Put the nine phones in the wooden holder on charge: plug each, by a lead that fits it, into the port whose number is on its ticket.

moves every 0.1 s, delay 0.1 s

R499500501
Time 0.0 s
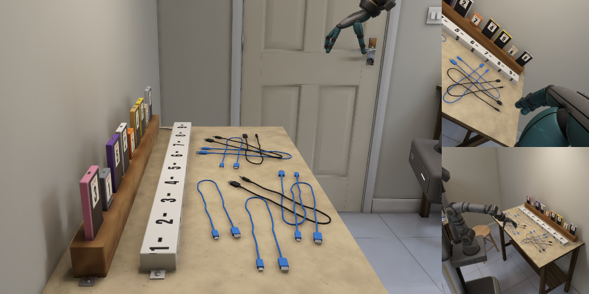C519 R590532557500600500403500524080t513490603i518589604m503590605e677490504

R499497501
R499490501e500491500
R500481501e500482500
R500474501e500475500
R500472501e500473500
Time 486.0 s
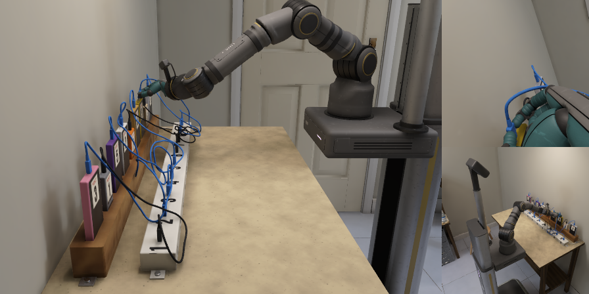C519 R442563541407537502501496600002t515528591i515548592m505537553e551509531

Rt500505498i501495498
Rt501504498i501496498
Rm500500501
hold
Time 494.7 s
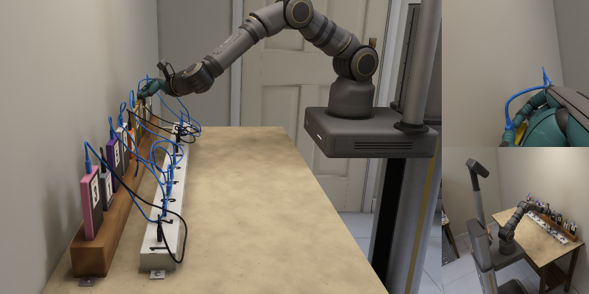C519 R441565541413549497490488599002t517528591i515548592m505538553e547506543

hold
R498507501
R498507501501500499500
R498508501
hold
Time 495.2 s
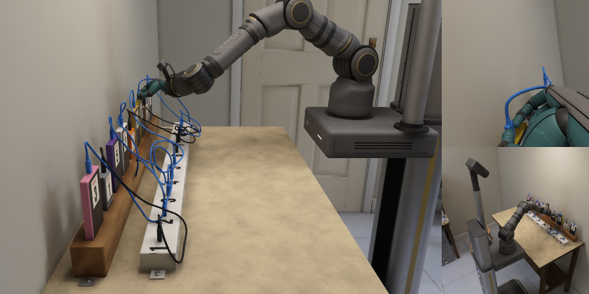C519 R441565541413549497490488599002t518528591i515548592m505538553e547506543

R498508500
R498509501
hold
R498509501
hold
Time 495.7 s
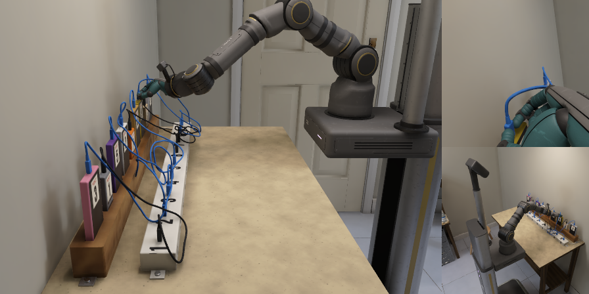C519 R441565541413549497490487599002t518528591i515548592m505538553e547507543

R498507500500500499500
hold
R498507500
hold
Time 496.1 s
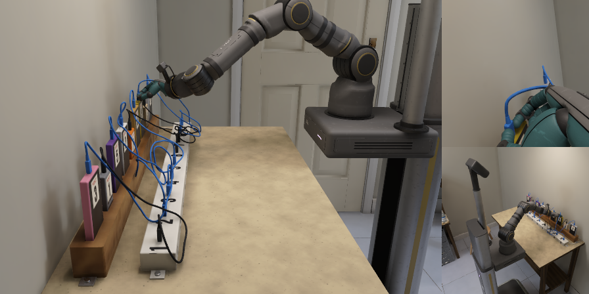C519 R441566541413550497490487599002t518529591i515548592m505538553e547507543

hold
R498503501498500499500i505480485
R498499501496500499500t499516490i503486490m500500502
R498497500494500499500t497504498i501499497m500500505
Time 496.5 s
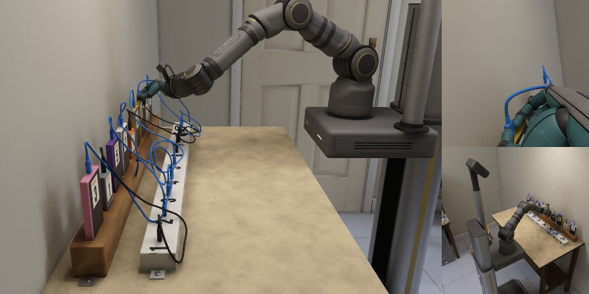C519 R441566541414550496490489599002t518528591i515548592m505538553e547507543

R501495500493500500500t496494501i499509500m500498507
R514493500t496491501i498510500m500499507
R529491500t497490501i498510500m500500505
R539490499t499495499i499505500
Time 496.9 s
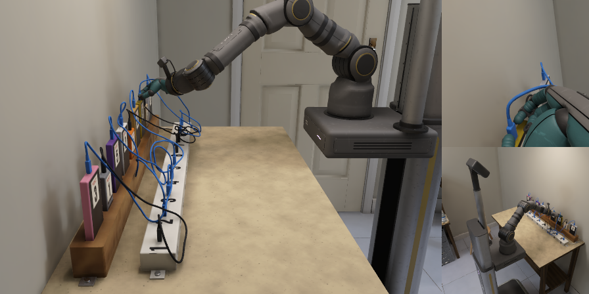C519 R443564541414550493490495599011t514523591i514557591m505536561e548504544

R543491497t500499499
R544492495
R544492492
R544492490i500499500
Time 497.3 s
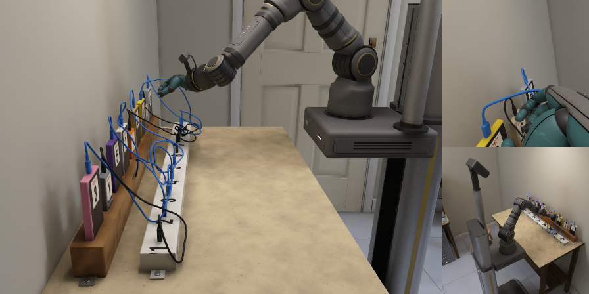C519 R457561540414550493489495599015t514520590i514560591m505537562e556495545

R543491489
R543490489
R542489489i500499500
R542487490
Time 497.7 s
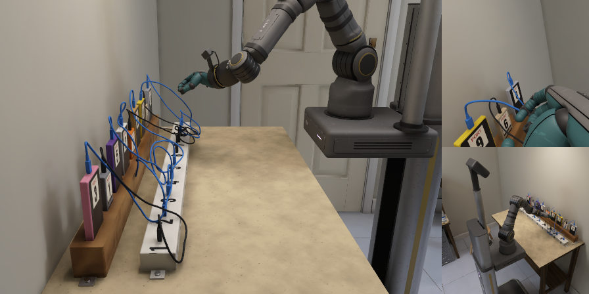C519 R474558536414550493489495599015t514520590i514559591m505537562e567486545

R541485491
R541483491
R538482493
R527487495
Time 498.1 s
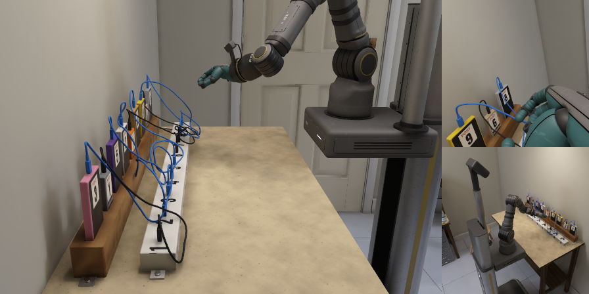C519 R486553533414550493489495599014t514520590i514558591m505537562e575482547

hold
hold
hold
R500500500
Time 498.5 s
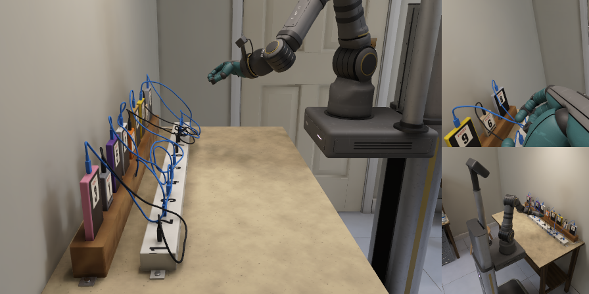C519 R491551532414550493490495599014t514520590i514558591m505537562e580480549

hold
hold
hold
hold
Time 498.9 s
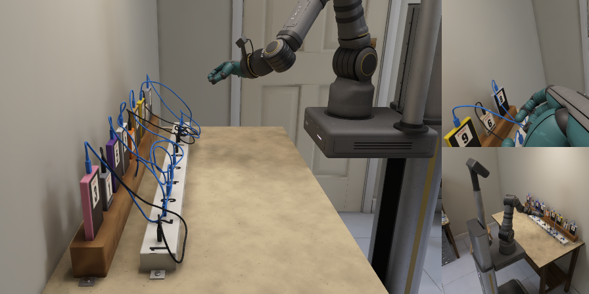C519 R492551532414550493490495599014t514520590i514558591m505537562e580480549

R499500500
hold
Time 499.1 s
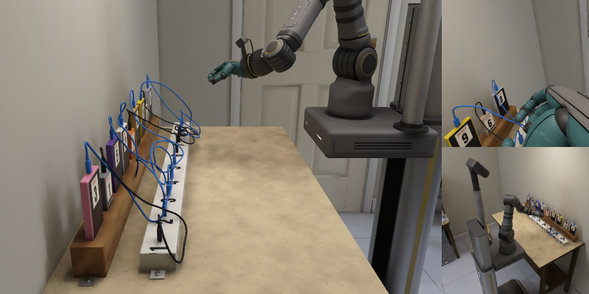C519 R492551532414550493490495599014t514520590i514558591m505537562e580480549

hold
hold
hold
hold
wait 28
done
